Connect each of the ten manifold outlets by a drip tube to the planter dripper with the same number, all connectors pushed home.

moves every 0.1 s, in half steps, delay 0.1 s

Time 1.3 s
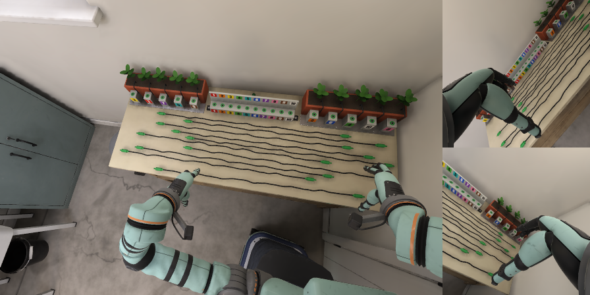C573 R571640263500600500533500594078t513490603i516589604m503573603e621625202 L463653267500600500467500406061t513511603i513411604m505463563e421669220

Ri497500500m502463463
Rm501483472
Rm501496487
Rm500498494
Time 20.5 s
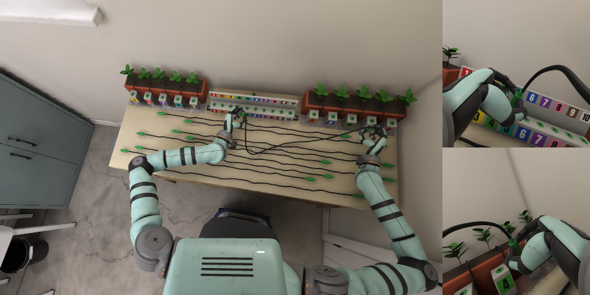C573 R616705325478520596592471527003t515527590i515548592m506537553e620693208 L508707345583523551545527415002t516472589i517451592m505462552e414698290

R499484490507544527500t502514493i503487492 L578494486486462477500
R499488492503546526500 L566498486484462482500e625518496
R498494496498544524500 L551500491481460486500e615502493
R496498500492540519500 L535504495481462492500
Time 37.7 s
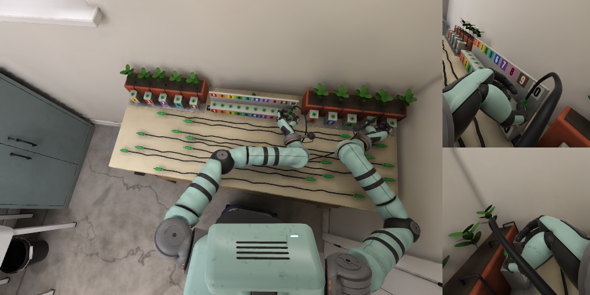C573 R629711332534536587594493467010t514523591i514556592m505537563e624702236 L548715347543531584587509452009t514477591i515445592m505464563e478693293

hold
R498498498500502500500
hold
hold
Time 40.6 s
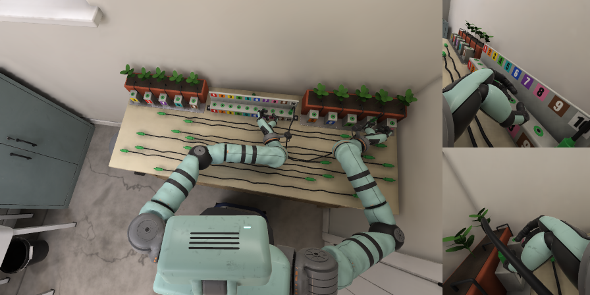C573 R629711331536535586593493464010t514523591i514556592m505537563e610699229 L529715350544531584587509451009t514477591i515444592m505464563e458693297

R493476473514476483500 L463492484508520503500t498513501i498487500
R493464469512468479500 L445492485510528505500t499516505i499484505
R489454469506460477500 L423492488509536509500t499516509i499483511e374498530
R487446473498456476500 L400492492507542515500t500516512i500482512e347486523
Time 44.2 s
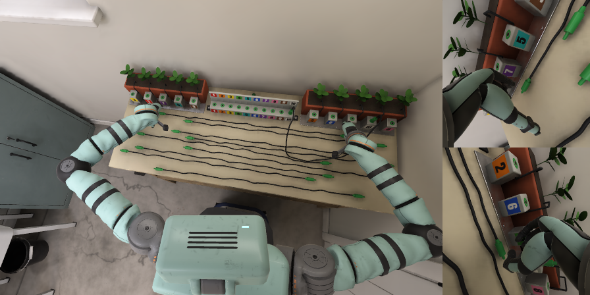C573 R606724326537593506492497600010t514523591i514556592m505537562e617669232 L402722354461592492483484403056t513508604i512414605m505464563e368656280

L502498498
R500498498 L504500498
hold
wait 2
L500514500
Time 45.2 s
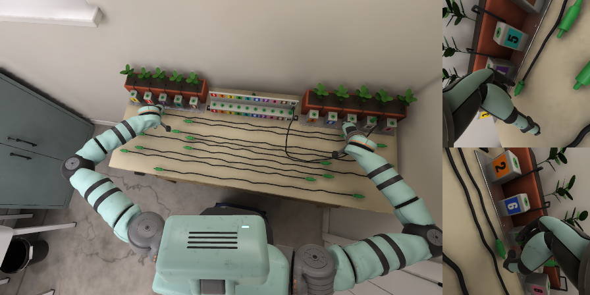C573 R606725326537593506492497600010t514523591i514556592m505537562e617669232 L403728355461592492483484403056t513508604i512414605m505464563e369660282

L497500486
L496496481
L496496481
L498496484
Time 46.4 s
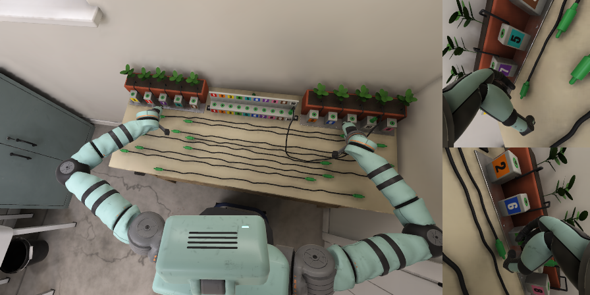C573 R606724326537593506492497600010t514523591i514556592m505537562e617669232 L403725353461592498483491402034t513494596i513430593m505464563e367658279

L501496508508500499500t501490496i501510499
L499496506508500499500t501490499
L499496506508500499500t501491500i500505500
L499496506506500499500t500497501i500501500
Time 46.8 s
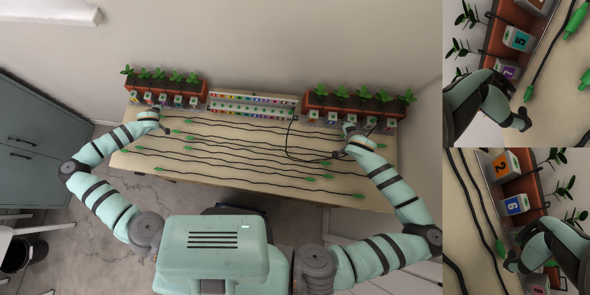C573 R606724326537593506492497600010t514523591i514556592m505537562e617669232 L403725355462593503483497402017t514482590i514441591m505464563e367658279

L502496504506500499500t500499499i501505498m500500498
L502496504506500499500t499503499i500502500m500499500
L500496504504500498500t500498500
L500496504504502498500t500497499i500502500m499500500
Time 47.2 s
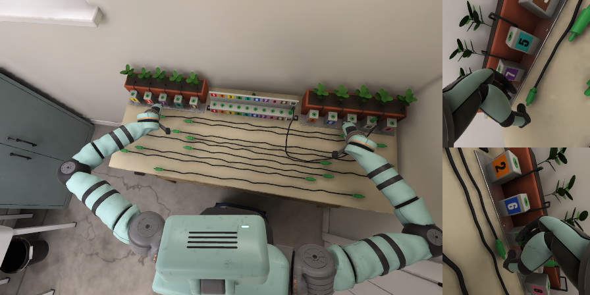C573 R606724326537593506492497600010t514523591i514556592m505537562e617669232 L403724356463593507483501402013t514480590i515444590m505464562e367659279

Lt501491498i501508497m500500498
L500498500502500500500t501498500i500500501m500501500
Lm500500501
L498496500502500500500i499496502
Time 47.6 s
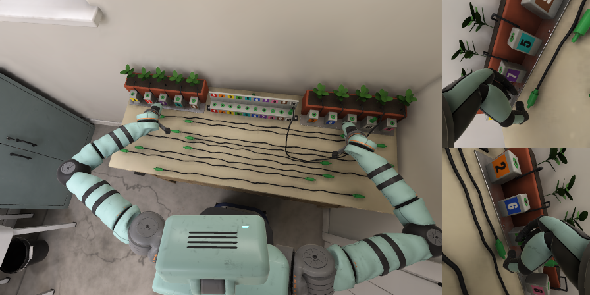C573 R606724326537593506492497600010t514523591i514556592m505537562e617669232 L403724357464593509482503402006t515475590i515447591m505464561e367659279

hold
hold
L500498498
R500500498 L500500498500498500500
R502514500502500498500 L500508500500492500500
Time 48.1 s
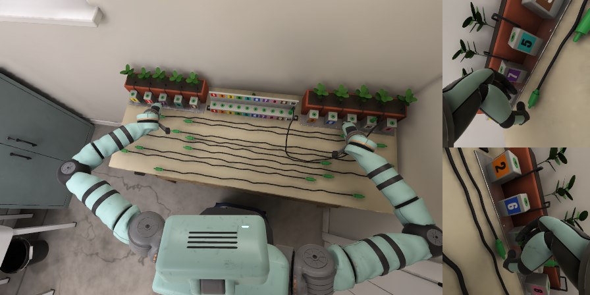C573 R606725326537593506492497600010t514523591i514556592m505537562e617669232 L403724358464593510482504402010t515477590i514444592m505463562e367659279

R502526502 L502518500500484500500
R502528502 L504524502500480500500
R500526502500502500500 L502524502500482500500
R500520500 L500524500500488500500
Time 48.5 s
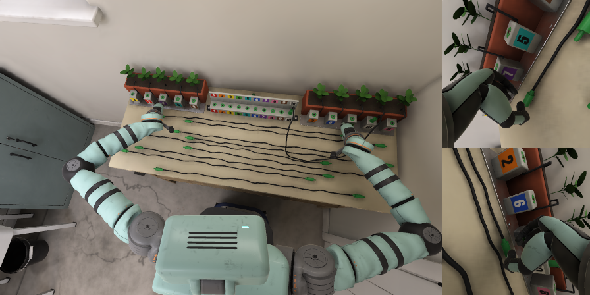C573 R606730327537593506493496600010t514523591i514556592m505537562e616673233 L403729358463593505494503400010t515477590i514444592m505463562e369663282

R500514498 L500522498
R498508496 L500514498
R498504496t500503500i500497500 L500506498t500497500i501503500
Rt501504500i501494500 L500502498t500495500i501505500
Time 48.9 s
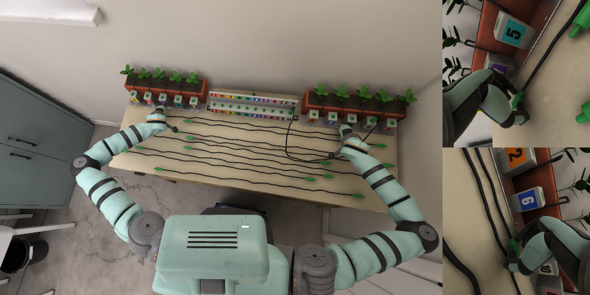C573 R606733327538593506493496600009t513524590i514556592m505537562e616675233 L403734358463593504498503400010t515477590i514444592m505463562e370665283

Li501505500
Ri501494499 Li500505500
Rt501498500 Lt500502500i500501500
Rt502504498i501495497m500500499 Lt500498498i501505497m500500499
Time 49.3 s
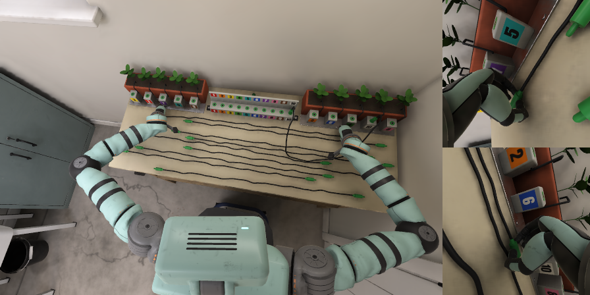C573 R606733326537593506493496600005t513525590i515550592m505537562e616675233 L404734358463593504498503400004t515473591i515449592m505463562e370665284

Rt503510496i502491495m500500497 Lt501492495i502509494m500500497
Rt503514494i502488492 Lt501488494i502512493
Rt503514494i502488493m500500497 Lt501491496i501509496m500500497
Rm500500497 Lt501494498i501506498m500500497
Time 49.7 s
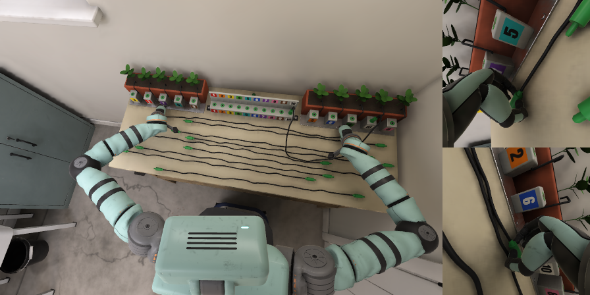C573 R606733326537593506493496600004t513526590i517548591m506537560e616675233 L403734358463593504498503400002t515472589i515451590m505463560e370666284

Lt501496499i501505499
Rt503515493i502487493m500500497 Li501505498m500500497
hold
Lt500495498m500500497
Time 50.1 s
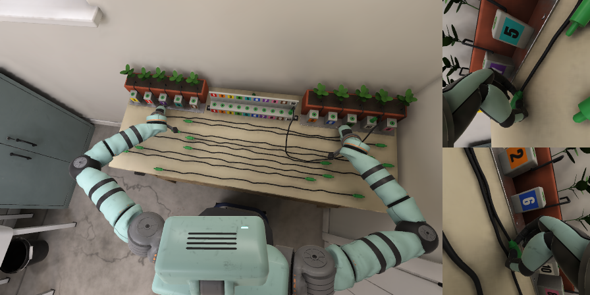C573 R606733327537593506493496600004t513526591i516548591m506537557e616675233 L403734358463593504498503400003t515473590i515451591m505463556e370665284

R502502500502498500500i502487492m500500498 L500496500500502500500
R500496498508494505500 L500490498499506492500
R500488496513488509500 L498484498500508482500m500499498
R498476498521480516500t504516492m500501498 L498478496499512474500
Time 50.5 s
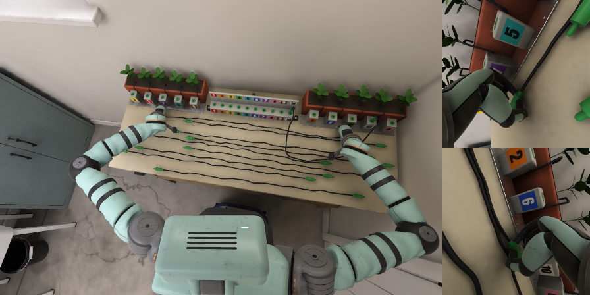C573 R606733327535593510490493599003t512526591i515547592m506537554e617674230 L404733358467594504495503400002t515473590i515451591m505463554e368664281

R492462497528474523500 L499472492497516466500
R482450500529472529500 L499468490498518458500t501494497i501506497
R474446503527474531500 L501466492501516454500t501492496i501508496
R471450507523478528500 L505468494502512460500t501491495i502509495
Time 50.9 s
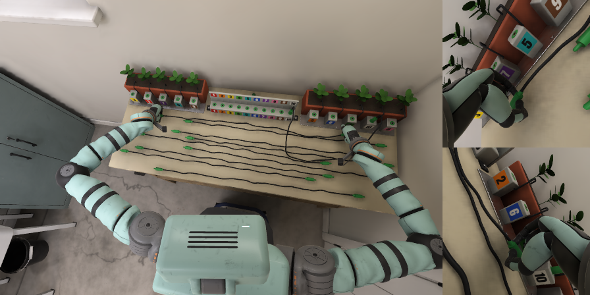C573 R603725328514593533475471592004t513526591i515547592m506538553e619667223 L404728357494600506484505401003t515472590i515451591m505462553e363658273

R473456509518484526500 L507474495503510468500t501490495i502510494
R479464508510490521500 L506480497503506474500t501491496i502509495
R479468506508494517500 L506482497502502478500t500496499i500505498
R465460509508494523500 L511478493505502474500
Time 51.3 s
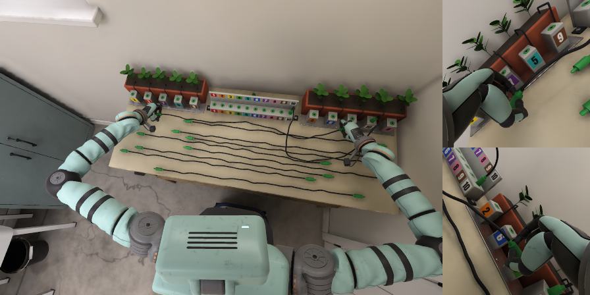C573 R597716330494590544473456586004t513526591i515547592m506538553e618662224 L407723357518598507480511403002t515472589i516451591m505462553e361656269

R450450513509492531500 L515472489505502466500
R440444514509494535500 L521466492508500461500t501495498
R432444517506500537500 L527464495510498459500t501494497i501506497
R430450517502504536500 L528468497508496463500t501493496i501507496
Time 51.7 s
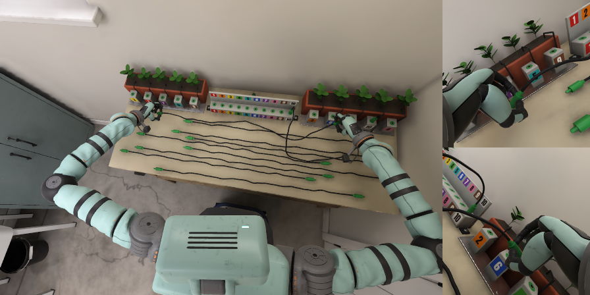C573 R585706334472583548481446582004t513526591i515547592m506538553e618666225 L411716356542590512483521404003t515473590i515451592m505462553e359656265

R432458515501506532500 L526472499507494467500t501491496i502508495
R441468510501510528500 L526476499507492471500t501493497i502507496
R451472507499514526500 L524478500507490473500t501492497i502508496
R447476507497522530500 L530476501507486471500t500495498i500505498
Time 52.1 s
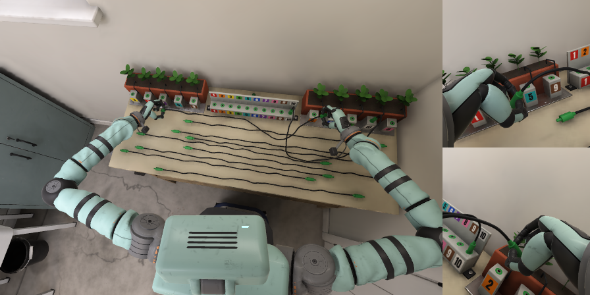C573 R572698337457575551497442582004t513526591i515547592m506538553e616655231 L417711356560578518493528404003t515472590i516451591m505462553e358658264

R439480506498528536500 L536472504507484467500
R439490506498534536500 L537474508508480465500t501495498
R443496504499538534500 L535478510507478467500e506520517
R449502503499542534500 L533480509505476470500e510524521
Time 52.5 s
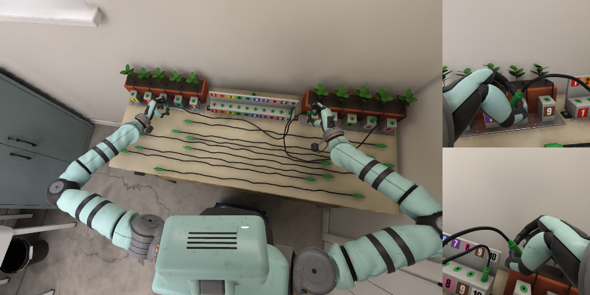C573 R558694340451562561533448579004t513526591i515547592m506538553e611648243 L425705358575558532516532407003t514473590i515451591m505462553e358663265

R456506502501544532500 L531484509503474472500e510524521
R462510498503544530500 L527488509503474474500e512524523
R468514497505544529500e465542567 L525490511502474476500
R472516499505546529500e455546570 L523492510500474478500
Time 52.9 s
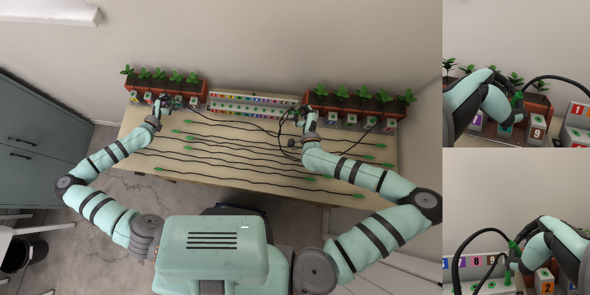C573 R549696341460551576567460562004t513526591i515547592m506538553e604653257 L432702361577541548540529413003t515473590i515451591m505462553e361668270

R476518500507546529500e445536571 L523496510498472480500
R480518500509546527500 L519498510498470482500
R484518500510548525500 L517500508496470481500
R486518501510548523500 L515500508496470481500
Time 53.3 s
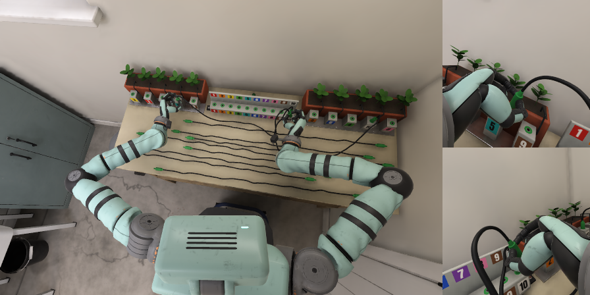C573 R545700341476542588589472537004t513526591i515547592m506538553e595659268 L436701364572532562558521422003t515473590i515451591m505462553e364673274

R488518501512548523500 L513502507496468483500
R490518503512550523500e419506550 L511506507493468485500
R492516503512548521500 L512506505493468485500
R494512503512544517500 L508506505493470487500
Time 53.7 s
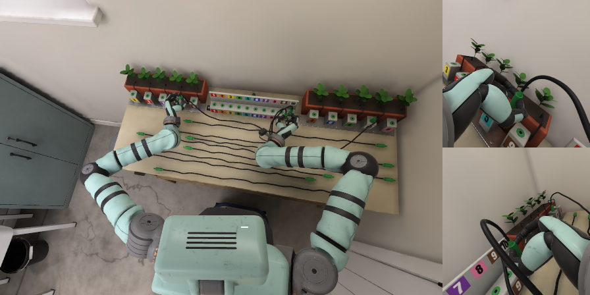C573 R542705342507532595599490496004t513526591i515547592m506538553e574662282 L438703367557526578579507439003t515473590i515451591m505462553e372682283

R496508504513538515500 L508504505493474489500
R500506502509528513500 L506502501495480491500
R500504500505520509500 L506500499496486496500
L504498498498492498500
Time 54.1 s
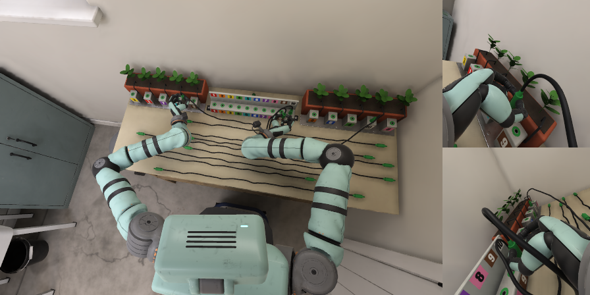C573 R542707343526527593596500473004t513526591i515548592m506538553e566663286 L439704369546526585588499453003t515473590i515451591m505462553e376685286

hold
R502496498500502500500
hold
hold
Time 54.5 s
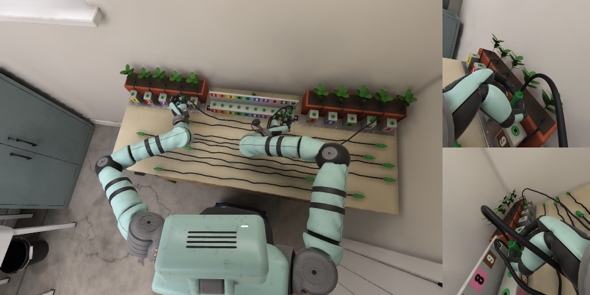C573 R542708343531526591595502468004t514526591i515547592m506538553e564663286 L439705369543526587590497456003t515473590i515451591m505462553e378685287

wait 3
R502496496 L502494498
hold
R502498496
hold
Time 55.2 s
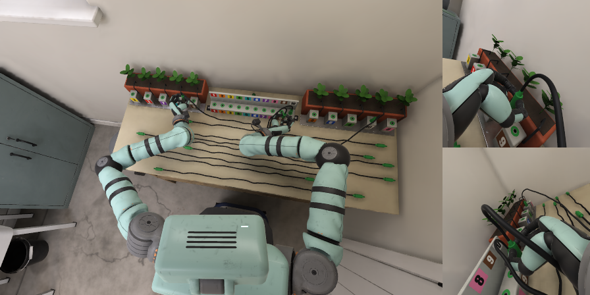C573 R542708343531526591595502468004t514526591i515547592m506538553e564663286 L439704369543526587590498456003t515473590i515451591m505462553e378685287

hold
hold
R502502516502496498500 L514502501496500504500
R503510534503494494500 L528510505491500505500
R504518539503494492500 L531514507489500505500
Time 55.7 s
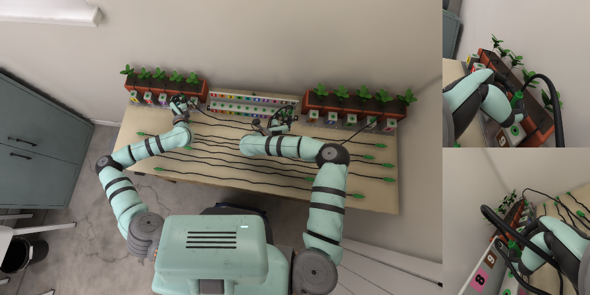C573 R542709346529525592595501469004t514526591i515547592m506538553e564667286 L441705369542529586590498456003t515473590i515451591m505462553e380686289

R505520535503494494500 L529518507491500505500
R502516524502494496500 L522516504494500503500
R501512512502496496500 L512512499496500502500
R500506502 L504506496498500502500
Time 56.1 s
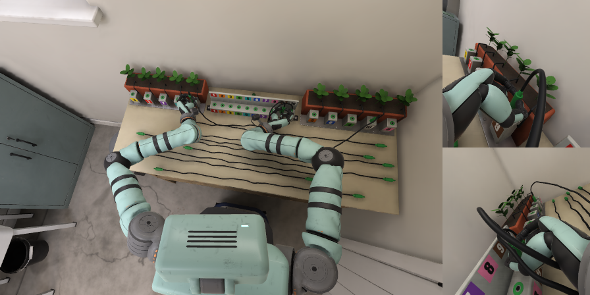C573 R543713353527523593596498472004t514526591i515547592m506538553e564673286 L446710371541535584590498457003t515473590i515451591m505462553e384688292

hold
L502496498
hold
hold
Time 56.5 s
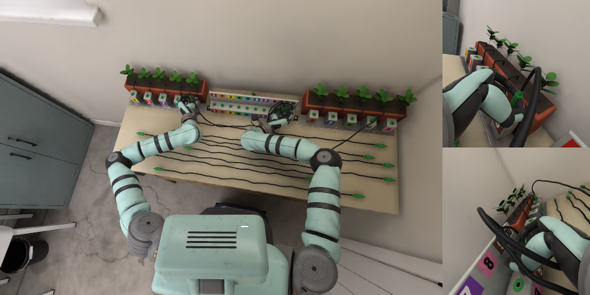C573 R543714353527522594596497473004t514526591i515547592m506538553e563675285 L446711371541536584590498457003t515473590i515451591m505462553e385688292

hold
hold
hold
R502502498 L500502498
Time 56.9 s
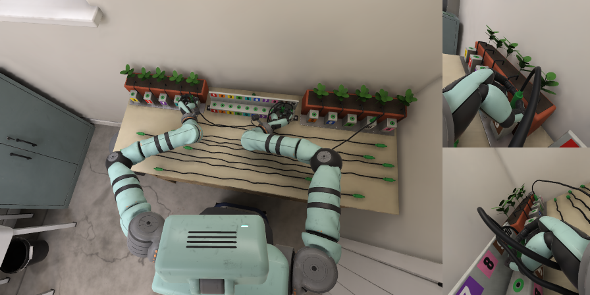C573 R543714353527522594596497473004t514526591i515547592m506538553e563675285 L446711371541536584590498457003t515473590i515451591m505462553e385688292

R502506500 L500506498
R500506500500502500500 L500508498
R500506498500504500500 L500506498
R500508498500506500500 L500506498500500502500
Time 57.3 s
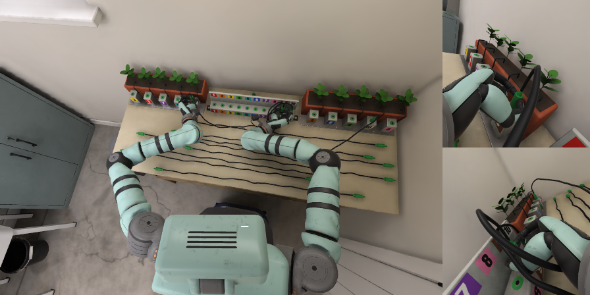C573 R543716354528523593596497472004t514526591i515547592m506538553e562677285 L446713371541536584590498457003t515473590i515451591m505462553e385689292

R500506498500506500500 L502506498
R502506498500504500500 L504506500498500502500i501506497
R502510500 L504508502t500493497i501507496
R500510500500502500500 L502508500t500492497i501508496
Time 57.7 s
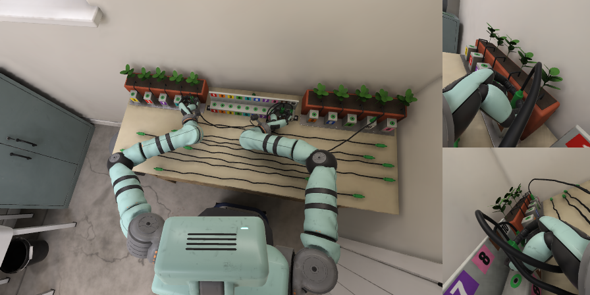C573 R543717354531522592595497469003t515526591i515548592m506538553e561678285 L446714371541537584590499457003t516473590i515451591m505462553e386690292

L500506498t500490496i502509495
R500504498 Lt500489495i502510494
L502504500t500488494i502512493
Lt500488495
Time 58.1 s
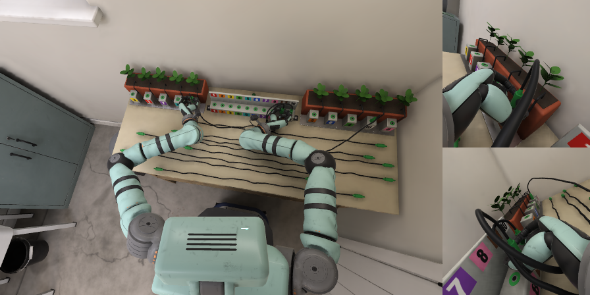C573 R543718354532522592595497468003t516527591i515548592m506538553e560679286 L446715371541537584590499457002t516472589i516451591m505462553e386690292

hold
hold
Rt499515493i503486491 L500502500
hold
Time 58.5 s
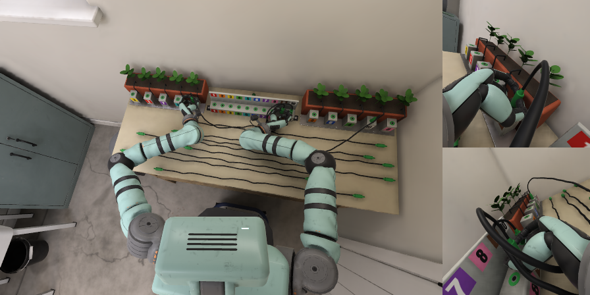C573 R543718354532522592595497468003t516527591i515548592m506538553e560679286 L447715371541537584590499457002t516472590i519452591m505462553e386690292

hold
hold
L498504500
hold
L500506500
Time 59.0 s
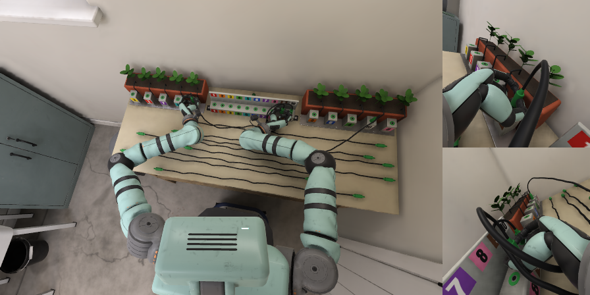C573 R543718354532522592595497468003t516527591i516548592m506538553e560679286 L446715371541537584590499457002t517472590i519452591m505462553e386691292

L500506500
hold
hold
R502498500t498511495i502488493 L500500500t500491496i498510494
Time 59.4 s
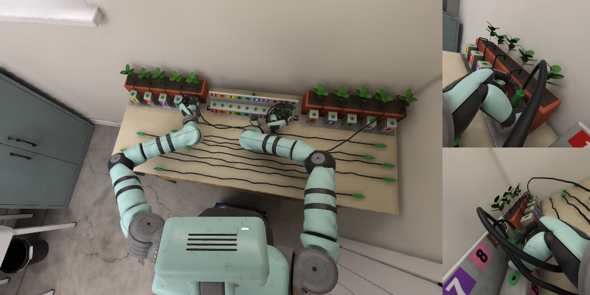C573 R543718354532522592595497468003t516527591i516548592m506538553e560679286 L446715371541537584590499457002t517472590i519452591m505462553e386691292

R502496498t500504498i501496498 L500496498t500497499i499503499e502492504
Rt500499500i500501500 Lt500501500i500499500
Ri499502500 Lt500501500
Rt500498500i499502500 Lt500501500i501498500
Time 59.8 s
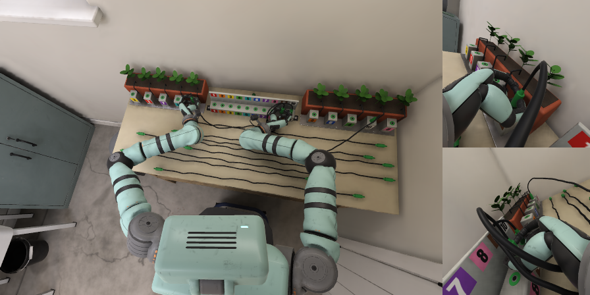C573 R543718354532523592595497468005t516526591i516549592m506538553e560678286 L446715371541537583590499457004t517474590i520451591m505462553e386689292

Rt500497500i499502500 Lt499502500i500498500
Rt499494500i499507500m500500501 Lt499504500i500495500m500501502
Rm500499505 Lt499504500i499495500
Rt499499500i500505499m500498506 Lt499502500i498496500m500501504
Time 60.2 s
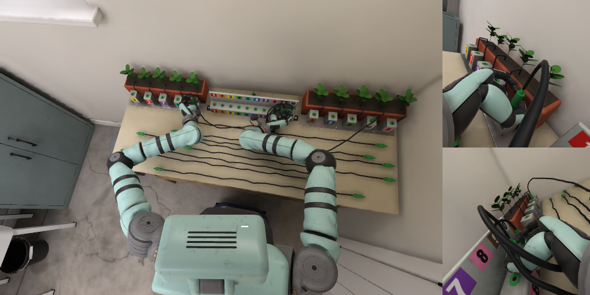C573 R543718354532522592595497468012t516521591i515553592m506537554e560678286 L446715371541537583590499457010t516477590i520446591m505463554e385689292

Rt499502500m500499506 Lt499500500i497498500m500500505
R502498496t499504500i499500500m500500506 L502496496t498498501i495500500m500500508
R499498490t499503499i500497500m500501504 L499496490t499496499i497504498m500500505
R497494488t500507497i501492497m500501500 L497492488t499498500i498501500m500500504
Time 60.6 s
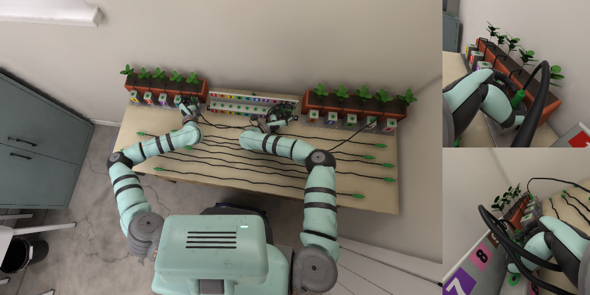C573 R543718353532522592595497468009t514523591i515555592m506536562e560678286 L446715370541537583590499457009t515476590i515445591m505464561e385689292

R498482496t501512495i502487494m500500497 L499478494t500495498i500505498m500499500
R500474502t500500501i500502501m500500501 L502470500t500501501i500499501m500499500
R502478504t500497501m500500502e498488502 L506476503t500501501m500500501
R504488504t500493503 L506486503m500500501
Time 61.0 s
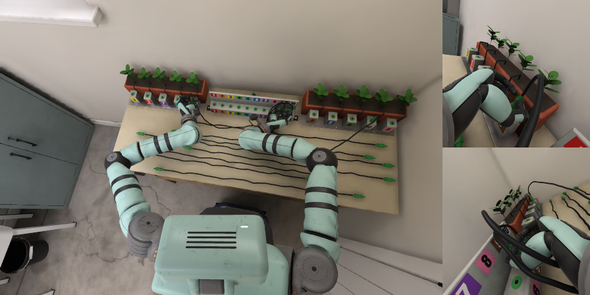C573 R542714353532522592595497468003t515528589i515551591m506537562e560674286 L446711370541537583590499457007t515475590i515447591m505463562e385687292

R504494504t500496501 L504492502
R502498502t500499501 L504496502
hold
hold
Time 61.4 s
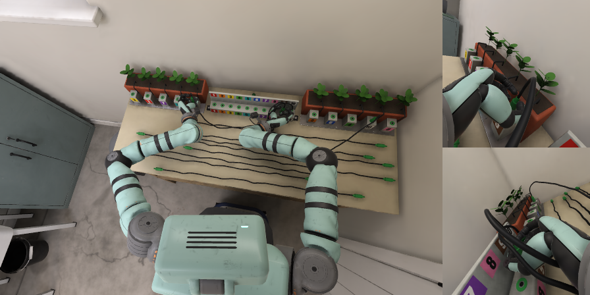C573 R543714354532522592595497468008t515524591i515554592m506537562e560675286 L447710371541537583590499457008t515476591i515446591m505463562e385687293

Rt500504500i500496500 Lt500499500
Rt500505500i500495500 Lt500495498i500505498m500500499
Ri500495500 Lt500499500i500501500m500501500
Ri501495500 Lt501494498i501506498m500500499
Ri501495500 Lt500502501i500499501
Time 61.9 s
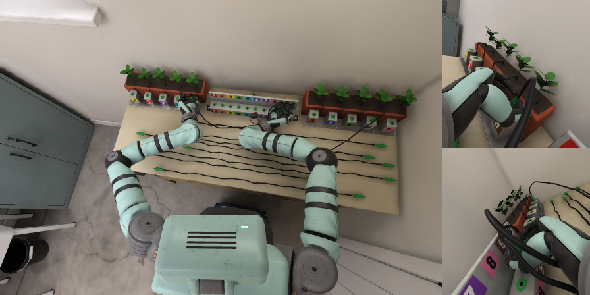C573 R543714354532522592595497468002t515529591i515550592m506537562e560675286 L447710371541537583590499457004t515473590i515448591m505464562e385687293

Rt500502500i500499500 Lt500502501m500500501
Rt500499499i500499499 Lt499503501m500500501
Rt501504497i501494497m500500499 Lt500501500
Rt501507496i502492496m500500497
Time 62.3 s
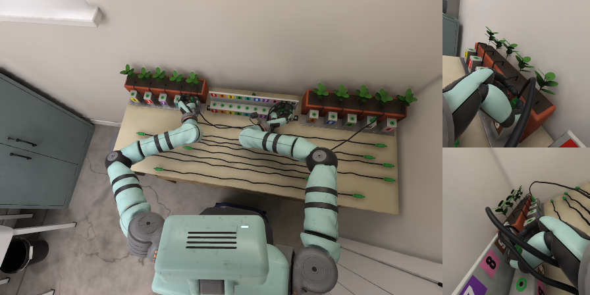C573 R543714354532522592595497468000t515529591i515548592m506537562e560675286 L447710371541537583590499457006t515474591i515448591m505464562e385687293

hold
Ri501493496m500500497
Rt500507497m500500497
Ri500493496
